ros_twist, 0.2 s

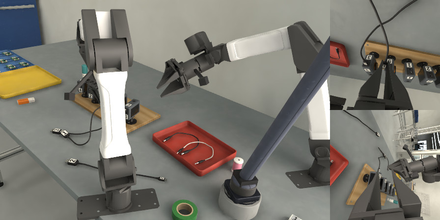R 331 136 175, -7 90 -43, -4 43 90, 30. L 406 318 102, 20 -37 -91, 84 54 -3, 10. Camera -471 347 563, 84 -24 -48, -23 -97 7

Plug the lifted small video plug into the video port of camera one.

right_twist: {linear: {x: -0.002, y: -0.018, z: 0.000}, angular: {x: -0.01, y: 0.01, z: 0.01}}
right_gripper: {position: 0.030}
left_twist: {linear: {x: 0.199, y: 0.124, z: -0.054}, angular: {x: 0.46, y: 0.26, z: 0.97}}
left_gripper: {position: 0.000}
